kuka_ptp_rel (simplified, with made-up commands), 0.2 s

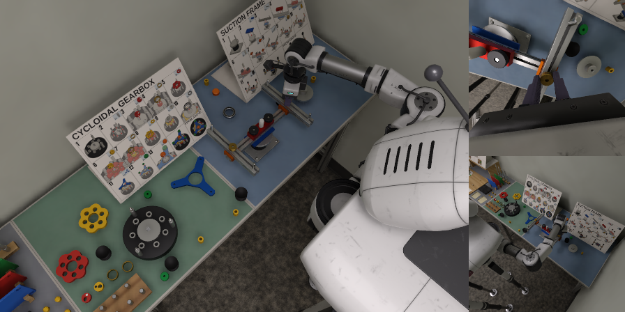R joints 92 106 -92 108 -75 83 160, 619 -291 154, 0 0 -100, 56 -83 0, 25. Torso joints 682. Base. Camera 217 385 1227, 31 -33 -89, -71 -71 1

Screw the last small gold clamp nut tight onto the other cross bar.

PTP_REL {A1 0.04, A2 0.01, A3 0.03, A4 0.05, A5 0.00, A6 0.00, A7 0.01}
GRIP(40.0)
